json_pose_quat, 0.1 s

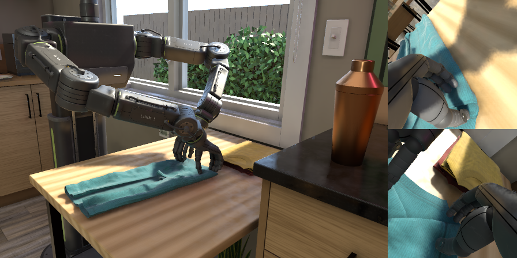R 528 106 21, 0 0 -100, 14 99 0, 34, tips 13 16 105, 18 62 106, 3 63 106, -11 63 102, -23 65 92. L 404 131 22, -1 0 -100, 14 99 0, 34, tips 13 -16 104, 18 -63 105, 3 -63 105, -11 -63 102, -23 -65 91. Base. Camera 1117 -579 421, -66 70 -28, 72 69 2
{"right": {"position": [0.528, 0.106, 0.021], "rotation": [0.001, 0.071, 0.997, 0.000], "gripper": 0.034, "thumb": [0.013, 0.016, 0.105], "index": [0.018, 0.062, 0.106], "middle": [0.003, 0.063, 0.106], "ring": [-0.011, 0.063, 0.102], "little": [-0.023, 0.065, 0.092]}, "left": {"position": [0.404, 0.131, 0.022], "rotation": [0.004, -0.070, -0.998, 0.001], "gripper": 0.034, "thumb": [0.013, -0.016, 0.104], "index": [0.018, -0.063, 0.105], "middle": [0.003, -0.063, 0.105], "ring": [-0.011, -0.063, 0.102], "little": [-0.023, -0.065, 0.091]}, "base": [0.000, 0.000, 0.000]}

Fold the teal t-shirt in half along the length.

{"right": {"position": [0.528, 0.105, 0.018]}, "left": {"position": [0.404, 0.131, 0.019], "index": [0.018, -0.062, 0.105], "little": [-0.023, -0.064, 0.091]}}
